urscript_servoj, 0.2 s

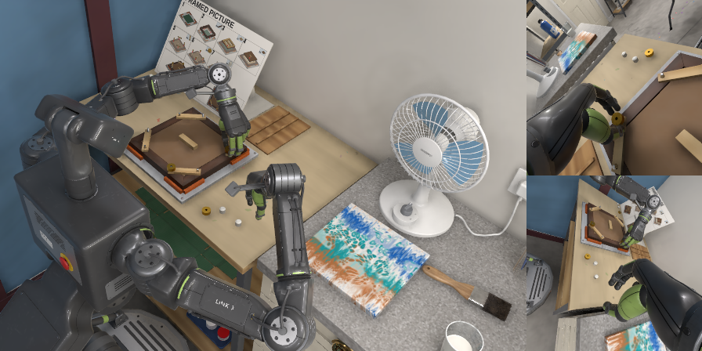R joints 102 76 -62 122 120 -84 -6, 332 -239 196, 0 0 -100, 49 87 0, 31, tips 15 24 124, 23 70 125, 6 70 125, -10 41 66, -21 39 59. L joints 86 23 -71 63 113 -88 -63, 533 62 64, -1 0 -100, 26 97 0, 26, tips 15 -26 125, 24 -68 125, 6 -67 125, -9 -41 58, -22 -40 53. Torso joints 269. Base. Camera -358 -825 1191, 55 46 -70, 70 -71 8
servoj([1.7752, 1.3252, -1.0809, 2.1229, 2.0888, -1.4706, -0.1030]) # right
rq_move(173) # right
set_thumb([0.015, 0.024, 0.124]) # right
set_index([0.023, 0.070, 0.125]) # right
set_middle([0.006, 0.070, 0.125]) # right
set_ring([-0.010, 0.041, 0.066]) # right
set_little([-0.021, 0.039, 0.059]) # right
servoj([1.5042, 0.3957, -1.2404, 1.1053, 1.9640, -1.5318, -1.0921]) # left
rq_move(186) # left
set_thumb([0.015, -0.026, 0.125]) # left
set_index([0.024, -0.068, 0.125]) # left
set_middle([0.006, -0.067, 0.125]) # left
set_ring([-0.009, -0.041, 0.058]) # left
set_little([-0.022, -0.040, 0.053]) # left
set_torso([0.269])
set_base([0.000, 0.000, 0.0000])

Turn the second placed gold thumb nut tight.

servoj([1.7715, 1.3289, -1.0829, 2.1249, 2.0874, -1.4670, -0.1070]) # right
set_index([0.024, 0.070, 0.125]) # right
set_middle([0.006, 0.070, 0.126]) # right
set_little([-0.022, 0.039, 0.059]) # right
servoj([1.5062, 0.5418, -1.2937, 1.3875, 1.8239, -1.2571, -0.5813]) # left
rq_move(182) # left
set_thumb([0.015, -0.024, 0.125]) # left
set_index([0.024, -0.067, 0.125]) # left
set_ring([-0.009, -0.040, 0.060]) # left
set_little([-0.021, -0.039, 0.055]) # left
set_torso([0.270])
set_base([0.000, 0.000, -0.0002])
